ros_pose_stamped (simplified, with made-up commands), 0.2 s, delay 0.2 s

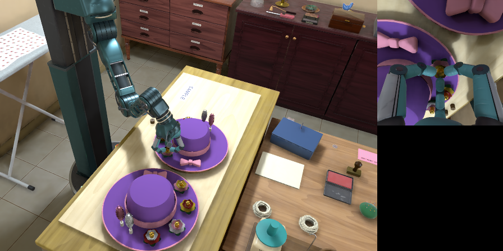R 529 -249 63, 0 0 -100, -100 -2 0, 19, tips 0 -18 136, 15 9 137, -16 9 137. Base. Camera 931 -1026 1001, -28 68 -68, 90 42 5
pose: {position: {x: 0.5289, y: -0.2494, z: 0.0633}, orientation: {x: 0.714, y: -0.700, z: -0.001, w: 0.002}}
gripper: {position: 0.0189}
thumb: {thumb_x: 0.0000, thumb_y: -0.0176, thumb_z: 0.1363}
index: {index_x: 0.0154, index_y: 0.0089, index_z: 0.1369}
middle: {middle_x: -0.0155, middle_y: 0.0090, middle_z: 0.1366}
base: {forward: 0.0000, left: 0.0000, turn_left: 0.000}

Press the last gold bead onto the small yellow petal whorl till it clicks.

pose: {position: {x: 0.5288, y: -0.2495, z: 0.0844}, orientation: {x: 0.714, y: -0.700, z: -0.001, w: 0.002}}
gripper: {position: 0.0192}
index: {index_x: 0.0159, index_y: 0.0088, index_z: 0.1369}
middle: {middle_x: -0.0156, middle_y: 0.0093, middle_z: 0.1366}
